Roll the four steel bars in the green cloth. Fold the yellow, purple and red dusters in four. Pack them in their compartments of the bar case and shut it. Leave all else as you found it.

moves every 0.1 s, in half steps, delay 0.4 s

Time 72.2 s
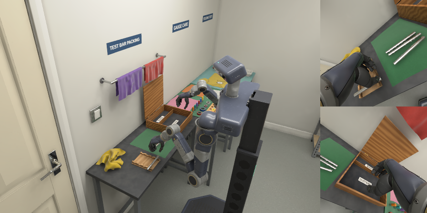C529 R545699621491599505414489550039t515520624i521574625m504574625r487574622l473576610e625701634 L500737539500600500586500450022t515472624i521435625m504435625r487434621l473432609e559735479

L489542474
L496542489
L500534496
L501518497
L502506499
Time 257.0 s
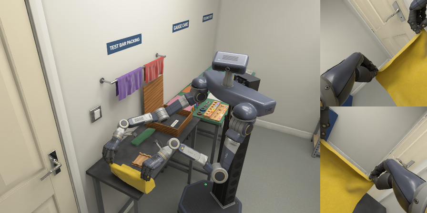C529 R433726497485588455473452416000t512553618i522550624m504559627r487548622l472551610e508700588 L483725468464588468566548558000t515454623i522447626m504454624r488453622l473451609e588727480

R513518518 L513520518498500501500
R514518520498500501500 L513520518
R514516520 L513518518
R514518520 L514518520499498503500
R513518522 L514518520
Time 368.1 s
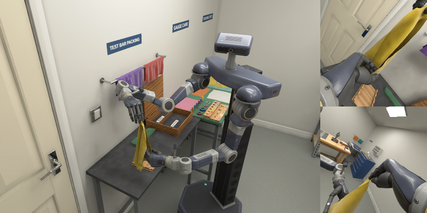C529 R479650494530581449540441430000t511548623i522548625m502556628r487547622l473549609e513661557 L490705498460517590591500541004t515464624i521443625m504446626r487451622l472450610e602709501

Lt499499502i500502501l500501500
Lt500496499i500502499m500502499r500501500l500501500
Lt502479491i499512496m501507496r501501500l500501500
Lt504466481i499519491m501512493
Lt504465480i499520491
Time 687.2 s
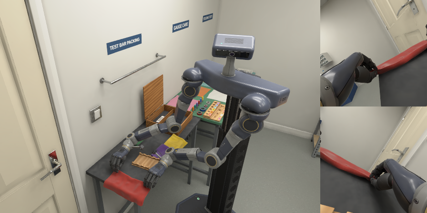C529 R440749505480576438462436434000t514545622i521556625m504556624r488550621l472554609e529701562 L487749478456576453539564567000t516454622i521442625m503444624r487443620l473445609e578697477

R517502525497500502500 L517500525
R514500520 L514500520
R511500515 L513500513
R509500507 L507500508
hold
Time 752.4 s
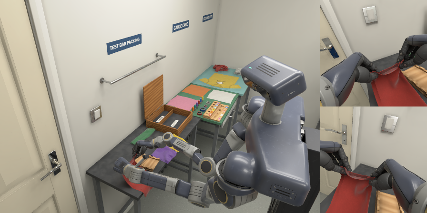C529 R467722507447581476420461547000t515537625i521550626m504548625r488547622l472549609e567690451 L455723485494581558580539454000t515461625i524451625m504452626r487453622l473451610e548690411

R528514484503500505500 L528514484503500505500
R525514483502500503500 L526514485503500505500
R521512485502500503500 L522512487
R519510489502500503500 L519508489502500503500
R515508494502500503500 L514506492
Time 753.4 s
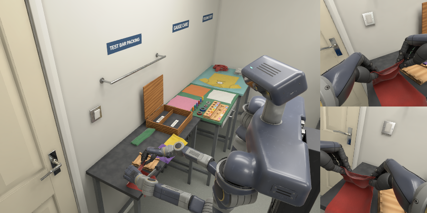C529 R480728499440578480424453545000t515537625i521550626m504548625r488547622l472549609e587699447 L467728477487578561577547456000t515461625i524451625m504452626r487453622l473451610e560699396

hold
R507502496501500502500e500500496 L507504496501500502500
R512508493 L512508493502500503500
R516512488502500503500 L517512490503500505500
R520516486503500505500 L521514488503502505500
R523518484504498507500 L522520487505502504500
R524520486504498507500 L524520486506500506500
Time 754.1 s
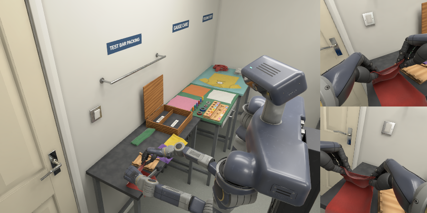C529 R481729499440577481424452545000t515537625i521550626m504548625r488547622l472549609e587699446 L468729477487578561576548456000t515461625i524451625m504452626r487453622l473451610e560699395

R524522486503500505500 L524522486504500507500
R524524486504500507500 L524522486504500507500
R523524484505500509500 L523524484504500507500
R522524487505500509500 L522524487504500507500
R521522488504498507500 L522522490504500507500
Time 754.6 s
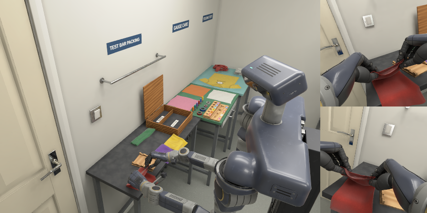C529 R486734496436575483427447543000t515537625i521550626m504548625r488547622l472549609e598702448 L473734474483575564573553458000t515461625i524452625m504452626r487453622l473451610e562702385

R519520489504500507500 L519520489504500507500
R516516491 L513516490504500507500
R512512493502500503500 L510514494
R507506496 L507506496
L503500498501500502500
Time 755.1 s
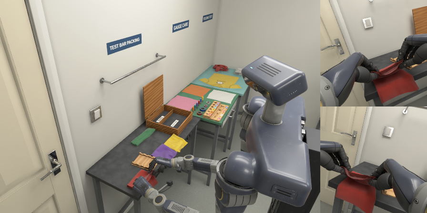C529 R491740493431571485430441540000t515537625i521550626m504548625r488547622l472549609e609704453 L479740471479571567570559459000t515461625i524452625m504452626r487453622l473451610e564704377

L502498499
hold
hold
hold
hold
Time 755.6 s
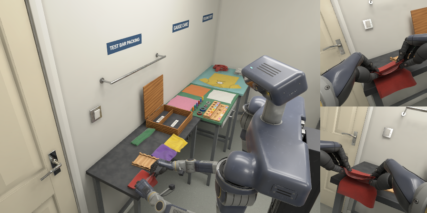C529 R493743492430570486432439539000t515537625i521550626m504548625r488547622l472549609e613704456 L481743470476569568568562460000t515461625i524452625m504452626r487453622l473451610e566704376

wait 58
R505502497501500502500 L506502499501500502500
R511504496502500503500 L512506497502500503500
R516508495503500505500 L517512497502500503500
R519512496502500508500 L520512498503500505500
R521514497503500510500 L521514497504500507500
R522516498505500509500 L520516495504500507500
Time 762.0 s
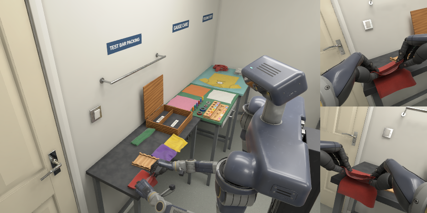C529 R494743492429569487432438539000t515537625i521550626m504548625r488547622l472549609e614704457 L481743470476569568567563461000t515461625i524452625m504452626r487453622l473451610e566704376

R519516496504500507500 L518514494504500507500
R517514497504500507500 L516514495504500507500
R514510496503500505500 L512510497503500505500
R512506497502500503500 L510506497502500503500
L507504496e508498509
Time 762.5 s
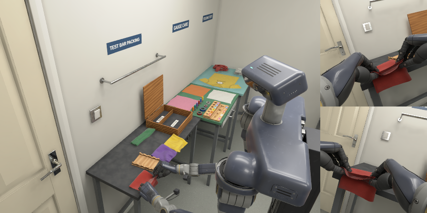C529 R498747491425565489436432537000t515537625i521550626m504548625r488547622l472549609e619704462 L486747469472565570564567463000t515461625i524452625m504452626r487453622l473451610e568704375

R503500498 Le505498509
hold
hold
hold
hold
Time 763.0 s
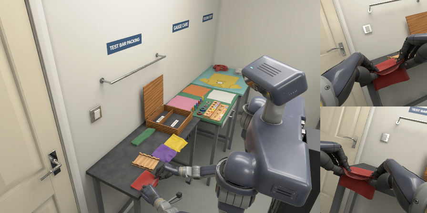C529 R501749491422562490439429536000t515537625i521550626m504548625r488547622l472549609e620704462 L488749469470563572561570464000t514461625i524452625m504452626r487453622l473451610e570703377

L502498499
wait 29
R501496497e504506502 L502496499e500506496
Re511514507 Le500516488
Re516522511 Le499526479
Re519526512 Le497532476
Re519530512 Le495536473
R502498499e517530513 Le494536474
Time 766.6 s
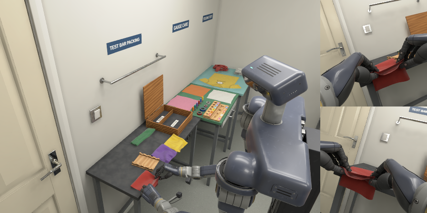C529 R501749491422562490439429536000t515537625i521550626m504548625r488547622l472549609e621704463 L488749469470563572562570464000t514461625i524452625m504452626r487453622l473451610e570704376

Re513526511 L501500497e494532478
R502500499e509520507 Le495524484
Re505514504
hold
hold
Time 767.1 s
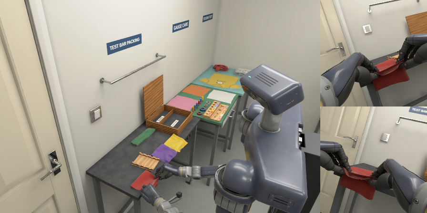C529 R501749491423562490439429535000t515537625i521550626m504548625r488547622l472549609e625711466 L488749469470563572562570464000t514461625i524452625m504452626r487453622l473451610e569712370

hold
hold
hold
hold
hold
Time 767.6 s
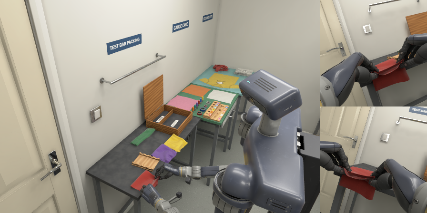C529 R501749491422562490439429536000t515537625i521550626m504548625r488547622l472549609e627714467 L488749469470563572562570464000t514461625i524452625m504452626r487453622l473451610e569716368

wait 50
Lt503479492i496510496m501505497r500499500l500499500
Lt502489496i496502499m500499499r500495500l500496500
Lt501499499i498493501m500493500r500491500l499492500
Lt501502499i499491500m500492499
Lt502502499i499489500m500492500r500494500l500495500
Lm500496500l500496500
Li500498499
Lt500502500i500501500m500499500r500498500l500496500
L502498499t500503500i500499500m500498500r500497500l500496500
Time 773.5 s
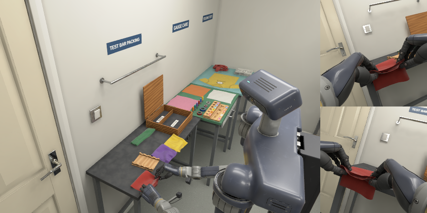C529 R501749491422562490439429536000t515537625i521550626m504548625r488547622l472549609e627714467 L488749469470563572562570464001t515462624i521446626m504445625r487444622l472444609e569716368

L500496500t500502500i500499500r500498500l500498500
L498494501t500505500i500496500m500495500r500495500l500496500
L498492501m500496500
L498494501e512498516
Le522496526
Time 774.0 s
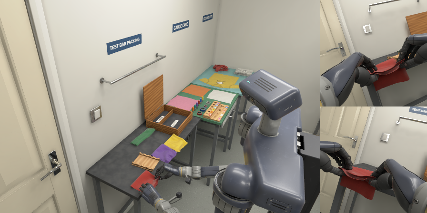C529 R501749491422562490439429536000t515537625i521550626m504548625r488547622l472549609e627714467 L488749469470563572561570464010t515466624i521440625m504441625r487440622l472438609e569716368

Le524496530
Le525494531
Le526492536
L501498497e527490542
Le527486547
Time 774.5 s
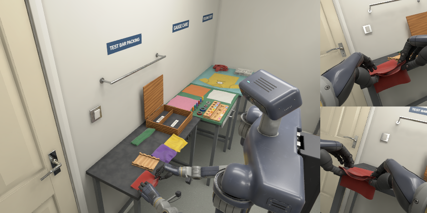C529 R501749491422562490439429536000t515537625i521550626m504548625r488547622l472549609e627714467 L487748469470563572561570464018t515470624i521437625m504437625r487436622l473435609e571716371

Le526482552
Le525480558
Le520476562
Le516470567
Le511466570
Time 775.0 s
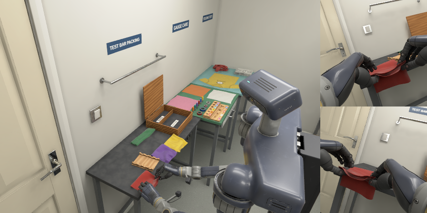C529 R501749491422562490439429536000t515537625i521550626m504548625r488547622l472549609e627714467 L487748469470563572561570464018t515470624i521437625m504437625r487436622l473435609e579712385

L501500497e505464571
Le496460572
Lt500503500i500497500m500497500r500497500l500497500e490458566
L500496500
L498494501
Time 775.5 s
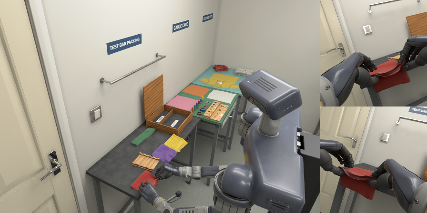C529 R501749491422562490439429536000t515537625i521550626m504548625r488547622l472549609e627714467 L487748469470563572561570464018t515470624i521437625m504436625r487436622l473435609e583706399

L496494500
L497494499
L502496496
L509498492
L516498488
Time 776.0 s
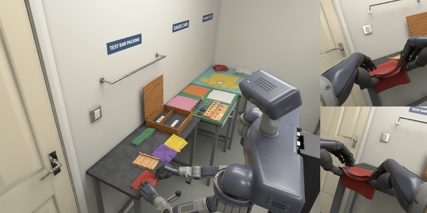C529 R501749491422562490439429536000t515537625i521550626m504548625r488547622l472549609e627714467 L487747470470563572561570464024t515473624i521434625m504434625r487433622l473432609e582698412

L521498488
L522500487
L523500484
L524500486e516488507
L521502488t500501500i500498500m500499500r500499500l500498500e510486513
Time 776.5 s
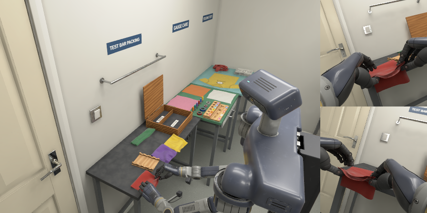C529 R501749491422562490439429536000t515537625i521550626m504548625r488547622l472549609e627714467 L489747468470563572562570464024t515473624i521434625m504434625r487433622l473432609e583698411

L512504493501500502500
L506502499502500503500t500504500i500496500m500496500r500497500l500496500
L504502502503500505500m500497500
L504502502504500507500t500505500i500496500m500496500r500496500l500496500
L504504502505500509500t500504500i500496500m500496500r500496500l500496500
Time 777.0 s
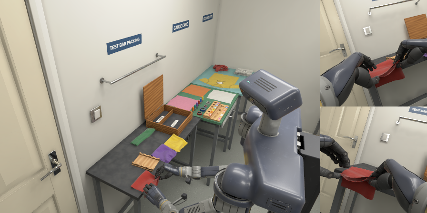C529 R501749491422562490439429536000t515537625i521550626m504548625r488547622l472549609e627714467 L494747465470563572561571464025t515473624i521433625m504433625r487433622l473431609e588696412

L506506506507500508500t500504500i500496500m500496500r500496500l500496500
L506506506507500508500t500505500i500496500m500496500r500495500l500496500
L508506505505500509500i500497500m500496500l500496500
L508506505505500509500t500505500i500495500m500495500r500495500l500495500
L506506506505500509500
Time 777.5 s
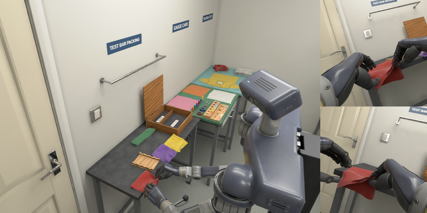C529 R501749491422562490439429536000t515537625i521550626m504548625r488547622l472549609e627714467 L495748467466558574557575467036t515479624i521427625m504427625r487427622l473425610e587696412

L506508506505500509500t500506500i500494500m500495500r500494500l500495500
L506508506505500509500t501504500i500497500m500497500r500497500l500497500
L507508508504500507500t501506500i500495500m500494500r500494500l500495500
L504510507504500507500t500503500i500497500m500497500r500497500l500497500
L503510510505500509500t500506500i500494500m500494500r500494500l500497500
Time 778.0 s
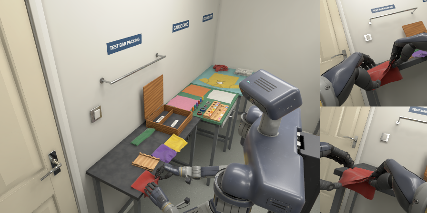C529 R501749491422562490439429536000t515537625i521550626m504548625r488547622l472549609e627714467 L496750469461551577551581471049t514485624i521421625m504421625r487421622l473418610e584697412

L502510511505500509500t500503500i500497500m500497500r500497500l500498500
L500512512504500507500t500506500i500494500m500494500r501494500l500494498
L498512513504500507500t500503500i500497500m500497500r501497500l500497499
L498512513504500507500t500507500i500493500m500493500r500494500l500494498
L498512513504500507500t500503500i500497500m500497500r500497500l500498499
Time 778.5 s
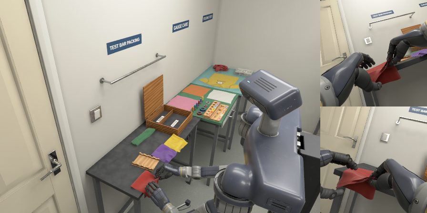C529 R501749491422562490439429536000t515537625i521550626m504548625r488547622l472549609e627714467 L497753472457545579544586475064t515492624i521414625m504414625r487413622l473412609e580699412

L496514514504500507500t500506500i500494500m500494500r500494500l499495498
L497512511504500507500i500497500m500497500r500497500
L498510508503500505500t500505500i500496500m500496500r500495500l499494498
L500506507502502503500
hold
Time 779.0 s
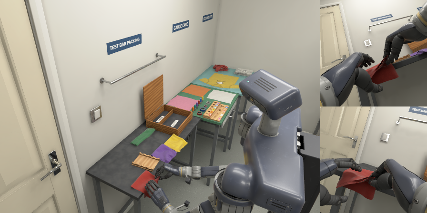C529 R501749491422562490439429536000t515537625i521550626m504548625r488547622l472549609e627714467 L496757476454538580538590479079t515500624i521406626m504406625r488406622l473407608e569702411

hold
hold
L487502505t500503500i500497500m500496500r500497500l500496498
L470504513i500496500
L463506517t500504500i500496500m500495500r500495499l500495497
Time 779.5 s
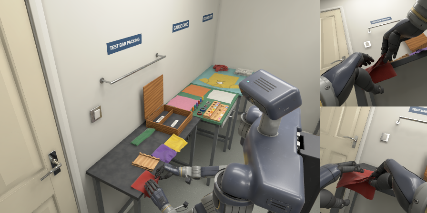C529 R501749491422562490439429536000t515537625i521550626m504548625r488547622l472549609e627714467 L496758478454536581535591480088t515505624i521402626m504402625r488401622l472403606e564703410

L465506519t500503500i500498500
L468500517t500503499i500498499m501496500r500497500l499497498
L471494514r500498500l499496498
L478492513
L483492507
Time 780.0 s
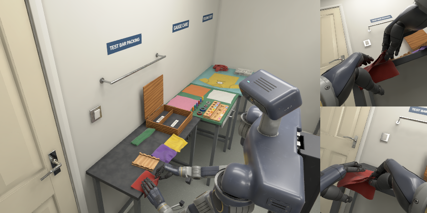C529 R501749491422562490439429536000t515537625i521550626m504548625r488547622l472549609e627714467 L490759481454536581535591480096t515509624i521398625m503398625r488397622l473400604e556704409

L492490502
L500490500t500498501i500502501m500503500r500503500l500502501
L507488496l500502501
L511488491t500495501i500505501m500503500r500504500l500502501
L516488491t500494502m500499500r500505500l500504502
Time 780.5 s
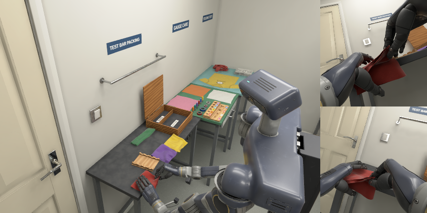C529 R501749491422562490439429536000t515537625i521550626m504548625r488547622l472549609e627714467 L483758485454536581535591480096t515511623i521395624m504394626r487394621l472396603e543703406

L516490491t500489502i500505501m500501500r500505500
L515492489t500497500i500502500m500505500l500500501
L515492489t500498499i500504500m500504500r500504500l500499500
L514492492t500500499m500505500l500501501
L512492493t500497500i500503500m500505500r500505500l500504502
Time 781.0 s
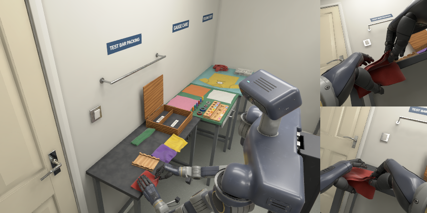C529 R501749491422562490439429536000t515537625i521550626m504548625r488547622l472549609e627714467 L485756484454536581535591479092t515506625i521401626m504397626r488400621l472400605e552702410

L511490491t500497500i500503500l500504502
L511488491t500496500i500503500m500505500r500505500l500505502
L512488493t500497500i500503500m500505500l500504502
L510488494t500496500i500503500m500505500r500505500l500504501
L508486493i500503500m500505500l500504501
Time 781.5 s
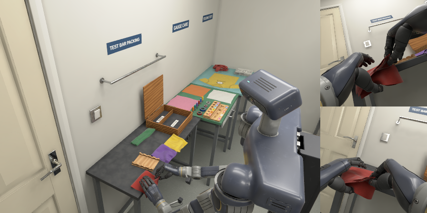C529 R501749491422562490439429536000t515537625i521550626m504548625r488547622l472549609e627714467 L489754482454536581535591480080t515500625i521406626m504404625r488406621l472403606e559702412

L506486494t500497500i500503500m499505500r500505500l500506501
L506486494t500497500i500503500m499505500l499502500
L507486496t500496500i500503500m500505500r500505500l499500499
L505486497i500503500m500505500l499498498
L502486496t500496500i500507500m500505500r500505500
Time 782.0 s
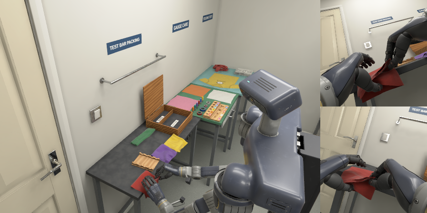C529 R501749491422562490439429536000t515537625i521550626m504548625r488547622l472549609e627714467 L491751480454536581535591480069t515495625i521411626m504412625r488413621l473413610e566701413

L501486497t500496500i500504500m500504500
L502486499t500496500i500504500l500503499
L502492499t500496500i500504500l500504500
L501500497t500498500i500502500m500501500r500505500l500508500
Lt501491499i500505499m500504499r500506500l500506500
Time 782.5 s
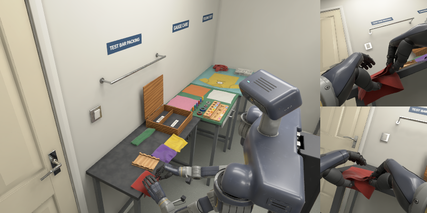C529 R501749491422562490439429536000t515537625i521550626m504548625r488547622l472549609e627714467 L492748479454536581535591480056t515490625i521417626m504420626r488420621l473415609e571700414

L501502497t500498500i500502500m500501500r500503500l500502500
Li500500499m500499500r500496500l500496500
Li500498500
hold
Lt500501500r500499500
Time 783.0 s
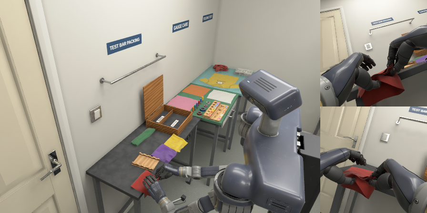C529 R501749491422562490439429536000t515537625i521550626m504548625r488547622l472549609e627714467 L492747480454536581535591480044t515483624i521423625m504423625r488426621l473423609e572699414

hold
hold
hold
hold
hold
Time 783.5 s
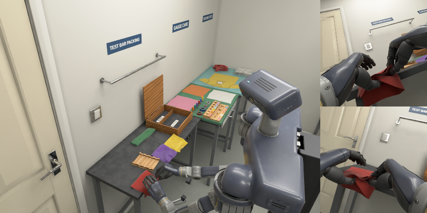C529 R501749491422562490439429536000t515537625i521550626m504548625r488547622l472549609e627714467 L492747480454536581535591480048t515485625i521421625m504422625r488421621l473419609e571699414

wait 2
R501498497 L501496497
R501496497e504506502 Le508504502
Re508514505 Le515512503
Re510522508 L502498499e521518504
Re511528510 Le523520507
Re512530512 Le525522506
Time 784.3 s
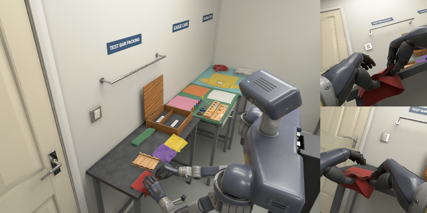C529 R501749491422562490439429536000t515537625i521550626m504548625r488547622l472549609e627714467 L492747479454536581535591480048t515485625i521421625m504422625r488421621l473419609e572699414

Re511530515 Le525524506
Re510530513 L501498497e520522507
R502500499e508526509 Le516518504
Re505518509 L501500497e511514503
Le505508501
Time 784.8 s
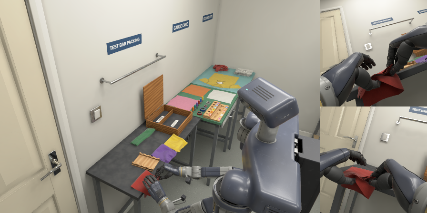C529 R501749491423562490439429535000t515537625i521550626m504548625r488547622l472549609e629720470 L492747480454536581535591479048t515485625i521421625m504421625r488421621l473419609e577704415

hold
hold
hold
hold
hold
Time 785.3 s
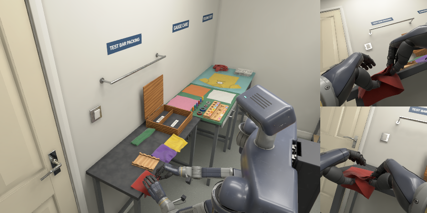C529 R501749491422562490439429536000t515537625i521550626m504548625r488547622l472549609e631726472 L492747479454536581535591480048t515485625i521421625m504421625r488421621l473419609e581709416

L503504498
L507508496501500502500t500503500i500497500m500497500r500497500l500497500
L508514493
L509518492502500503500t500504500i500497500m500497500r500497500l500497500
L508518493t500504500i500497500m500496500r500496500l500496500
L508518493501500502500t500504500i500497500
L506518494501500502500t500505500i500495500m500495500r500495500l500498501
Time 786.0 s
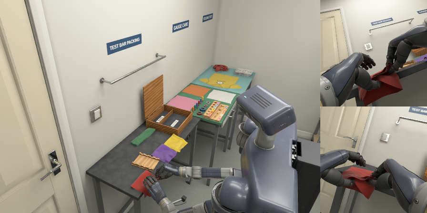C529 R501749491422562490439429536000t515537625i521550626m504548625r488547622l472549609e631726472 L493748479453535581535592480051t515486625i521420625m504420625r488420621l473417609e581709416

L504520495l500497500
L503520498504500502500t500505500i500494500m500495500r500495500
L503520498i500496500l500497499
L499520498502500503500t500506500i500495500m500494500r500494500l500494498
L496518500501500506500
